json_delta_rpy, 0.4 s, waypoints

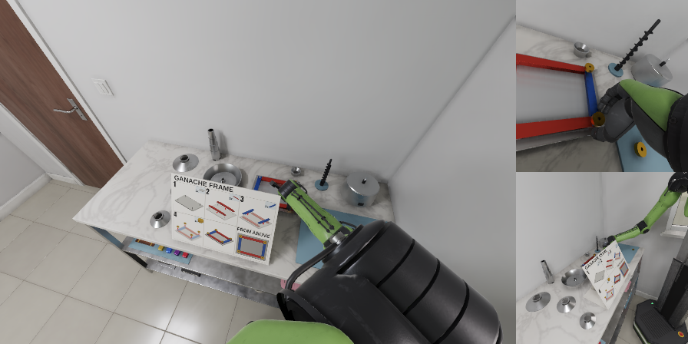R 412 -489 38, 2 12 -99, 5 -99 -12, 38, tips 15 21 124, 24 75 125, 7 73 125, -10 41 64. Base. Head -38 48. Camera 111 -48 837, 53 -41 -74, -62 -79 0

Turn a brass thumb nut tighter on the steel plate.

{"arm": {"position": {"x": 0.2, "y": 0.6, "z": -1.1}, "rotation": {"roll": 0.3, "pitch": -0.1, "yaw": -0.3}, "grip": 0.30, "thumb": {"thumb_x": 0.0, "thumb_y": 3.9, "thumb_z": 0.0}, "index": {"index_x": -0.5, "index_y": -5.3, "index_z": 0.3}, "middle": {"middle_x": 0.0, "middle_y": -4.7, "middle_z": 0.0}, "ring": {"ring_x": 0.0, "ring_y": -0.2, "ring_z": 1.8}}, "base": {"forward": -0.1, "left": 0.0, "turn_left": 0.0}}
